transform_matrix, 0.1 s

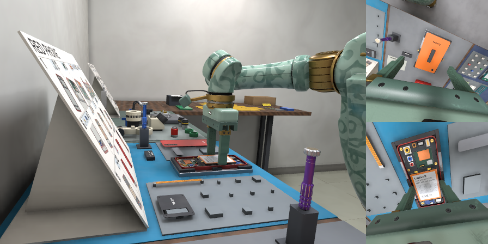R 473 -261 31, -1 0 -100, -14 -99 0, 62. L 535 224 234, 0 0 -100, 0 100 0, 110. Base. Camera 807 268 221, -40 -90 -18, -91 40 5
right matrix: 0.989 -0.145 -0.006 0.473 -0.145 -0.989 0.000 -0.261 -0.006 0.001 -1.000 0.031; gripper: 0.062
left matrix: -1.000 -0.001 -0.002 0.535 -0.001 1.000 0.000 0.224 0.002 0.000 -1.000 0.234; gripper: 0.110
base: 0.000 0.000 0.000

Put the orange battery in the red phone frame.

right matrix: 0.989 -0.145 -0.003 0.472 -0.145 -0.989 -0.002 -0.261 -0.003 0.003 -1.000 0.030; gripper: 0.059
left matrix: -1.000 -0.001 -0.001 0.535 -0.001 1.000 0.000 0.224 0.001 0.000 -1.000 0.234
